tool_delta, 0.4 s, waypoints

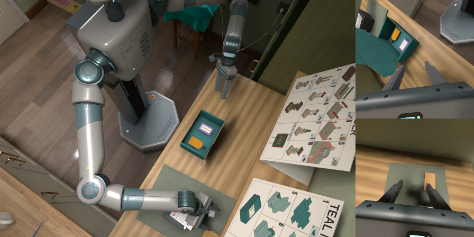R 144 1056 -78, 48 83 -29, -52 0 -86, 82. L 216 1007 538, -9 87 -49, -31 45 84, 70. Base. Camera 2053, -1 93 36, 100 1 0

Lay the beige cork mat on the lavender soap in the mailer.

R516573556500501500500 L500500500 B500500500
